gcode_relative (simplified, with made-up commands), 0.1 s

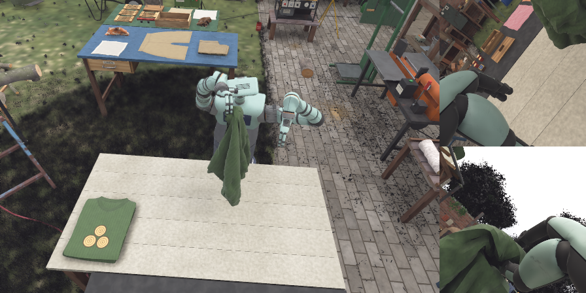R 681 4 639, 77 28 -57, 53 21 82, 3, tips 15 37 101, 18 53 106, 2 52 106. L 495 267 364, 0 -1 -100, -100 0 0, 81, tips 13 10 103, 18 -89 104, 3 -90 105. Base. Camera 1564 105 1372, -68 -10 -73, -19 98 4

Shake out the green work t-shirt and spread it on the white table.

T1 G91 G1 X0.0 Y0.0 Z0.0 A0.0 B0.0 C0.0 S0.0
